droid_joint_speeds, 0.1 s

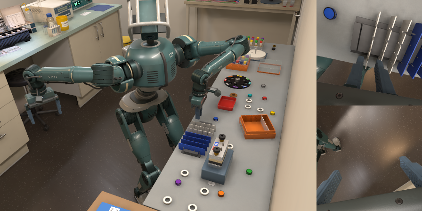R joints 121 27 69 110 62 86 40, 57 -590 192, 0 0 -100, 0 -100 0, 110. L joints 108 22 -104 112 104 -78 117, 367 37 87, -1 1 -100, 51 -86 -1, 22. Torso joints 343. Base. Camera 1226 -757 915, -70 46 -55, 57 82 -5

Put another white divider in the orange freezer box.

[0.00, 0.00, 0.00, 0.00, 0.00, 0.00, 0.00, 0.00, -0.06, -0.01, -0.04, 0.01, -0.07, 0.04, 0.02, 0.80, 0.000, 0.000, 0.000, 0.00]
